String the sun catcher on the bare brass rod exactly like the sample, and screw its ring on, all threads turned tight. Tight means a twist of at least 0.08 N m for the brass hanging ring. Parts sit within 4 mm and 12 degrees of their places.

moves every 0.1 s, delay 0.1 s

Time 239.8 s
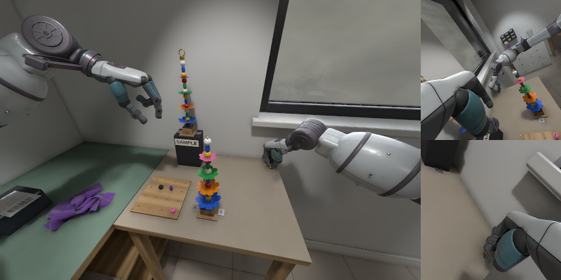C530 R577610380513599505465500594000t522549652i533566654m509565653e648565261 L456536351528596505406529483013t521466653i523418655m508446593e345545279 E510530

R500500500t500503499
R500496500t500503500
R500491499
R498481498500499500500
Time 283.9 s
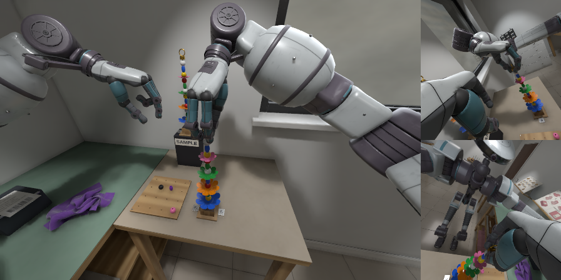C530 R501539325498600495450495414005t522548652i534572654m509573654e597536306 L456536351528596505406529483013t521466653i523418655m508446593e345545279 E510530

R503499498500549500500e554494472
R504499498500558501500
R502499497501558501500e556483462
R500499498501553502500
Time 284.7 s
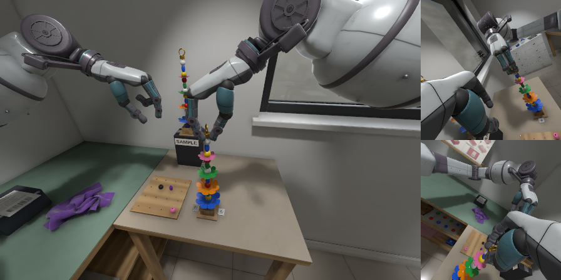C530 R501538324496600501407496538005t522547653i533572654m509573654e632517281 L456535350529596505406529483013t521466653i523418655m508446593e345545279 E510530

R499499498501542501500e499462488
R498499499501542500500
R498499499501543500500e479468506
R498500499501546500500
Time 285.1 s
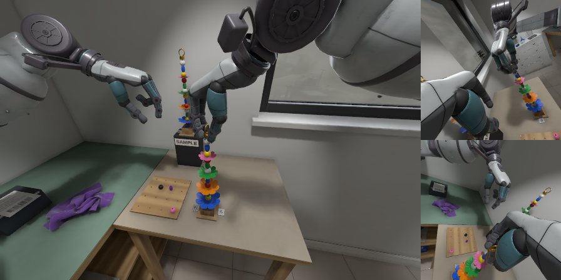C530 R501539323497600503440496580005t522547653i533572654m509573654e630506278 L456536351528596505406529483013t521466653i523418655m508446593e345545279 E510530

R498500500501548500500e461459513
R497500500500551499500
R497499500500554499500e440456517
R496500501500556498500
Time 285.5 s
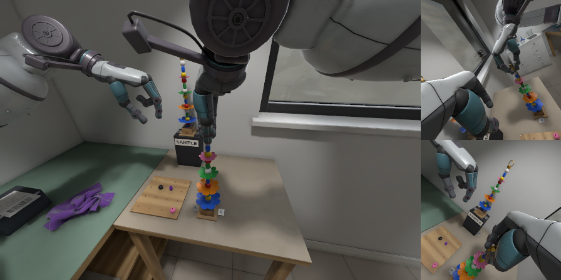C530 R501539323499600504507496600005t522547653i533572654m509573654e615491284 L456536351528596505406529483013t521466653i523418655m508446593e345545279 E510530

R497500501500558498500t501518493e434467515
R498500501500542498500t500509497i499495498m500496498
R500499500501514498500t501500500i500501500m500500501
R502499499500486499500t501500500m500501500
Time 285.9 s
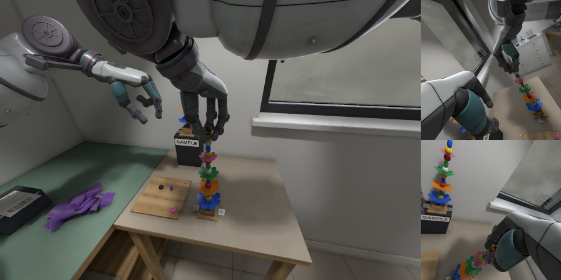C530 R500539323503600503573496568006t521547653i533572654m509573654e592479290 L456536351528596505406529483013t521466653i523418655m508446593e345545279 E510530

R503499499500465499500t500500499i500501500
R503500499500453500500t499500500m500501500e550523488
R502500499500447501500t499499500i500501500m500502500
R502500499501446501500t499495500i500504500m500506500e561541483
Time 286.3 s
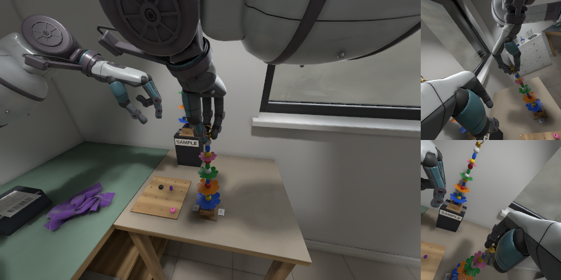C530 R500539323503600504539495592010t522545653i534575655m508574654e603484287 L456536351529596506406529483013t521466653i523418655m508446593e345545279 E510530

R503500500501448501500t499493500i500504500m500507500
R503499501500450501500e546545485
R502500502500453502500t500497500i500500499m501500500
R502500502500456502500i500499500m501498500
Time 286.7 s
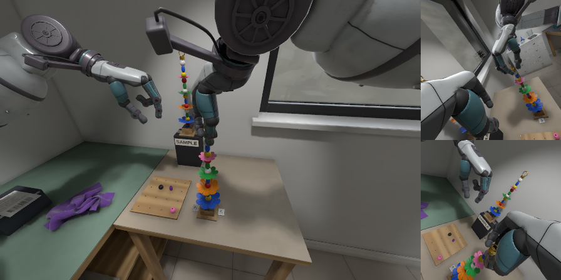C530 R501539323500600504464496593021t521538653i534579655m508581654e625501281 L456536351529596506406529483013t521466653i523418655m508446593e345545279 E510530

R502500502500458501500m500497500e516536498
R501500502499458501500
R500500502499458501500
R500501502499457501500
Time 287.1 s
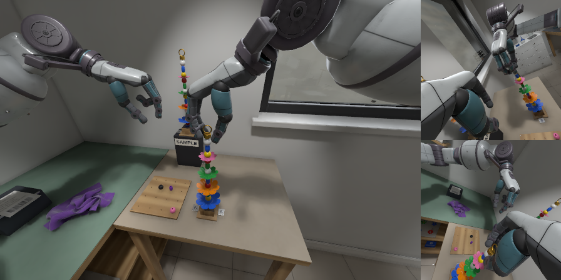C530 R501538323497600503415496553020t521538653i534578655m509579654e632516280 L456536351528596506406529483013t521466653i523418655m508446593e345545279 E510530

R500501503499455501500e480531523
R500501503499453501500i500498500
R499500502499448500500t500504501i500494500m500496501
R498500502499444499500e449517536
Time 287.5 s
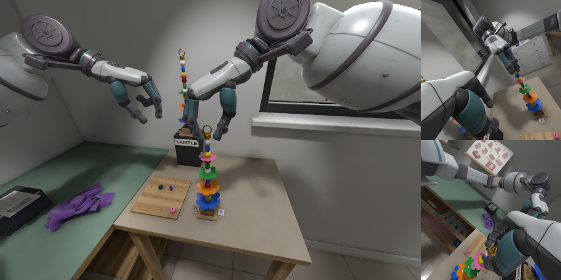C530 R501539324495600500401495490020t521538653i534578655m509578654e624530289 L456536351528596506406529483013t521466653i523418655m508446593e345545279 E510530

R497500502499441499500t500505500i500494500m500495500
R497500502499445499500t500506500i500494500m500494500e440504532
R498501501499465499500t500501500i500494500m500497500
Rt500504499i499497499m500498499
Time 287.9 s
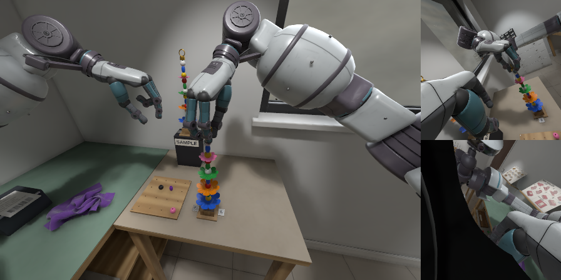C530 R501539324496600496440494420009t522542654i534571655m509573655e602536304 L456536351528596505406529483013t521466653i523418655m508446593e345545279 E510530

R501500499500497499500t501514495i498494497m500496497
Rt502523492i498491496m500492496
Rt502524491i498489495m499490495
Rt502522492i498488495
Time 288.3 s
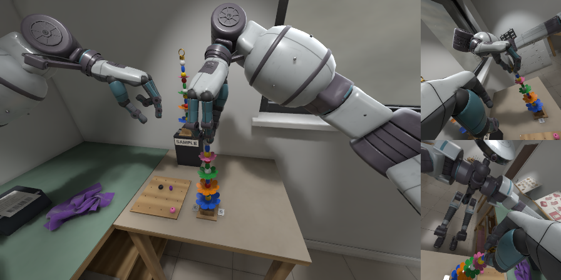C530 R501539325497600495450494414005t522545653i534569655m509572654e597536306 L456536351528596506406529483013t521466653i523418655m508446593e345545279 E510530

R500499500500503499500
R501499499500512500500
R501499499500521500500e525497488
R502499499500525500500
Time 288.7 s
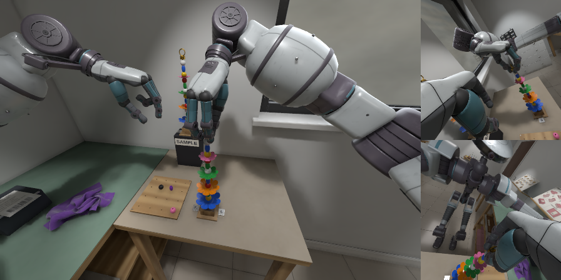C530 R501539324497600495440495420004t522545653i534569654m508571654e603535303 L456536351529596505406529483013t521466653i523418655m508446593e345545278 E510530

R502499499500526501500
R501500499500527501500
R500500500500527501500e528494483
R500500500500526501500
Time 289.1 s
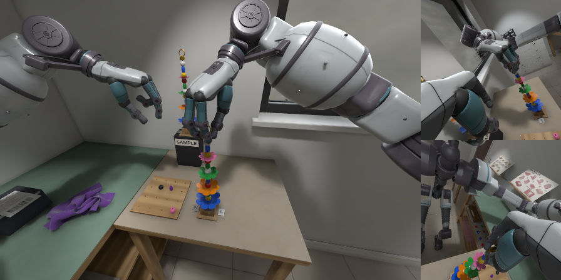C530 R501539324496600497417495445004t522545653i534569654m508571654e611535299 L456536351529596505406529483013t521466653i523418655m508446593e345545279 E510530

R501499499500526501500
R501499499500526501500
R500499499500526501500e523488482
R500500499500526501500
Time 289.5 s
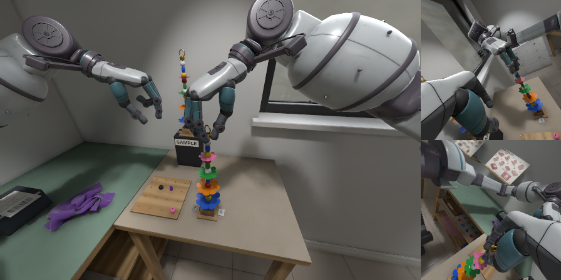C530 R501539324496600498402495480004t522545653i534569654m508571654e621532292 L456536351529596505406529483013t521466653i523418655m508446593e345546279 E510530

R500499499501526501500
R500499499501526500500
R500499498500526500500e514479484
R499499498500526501500
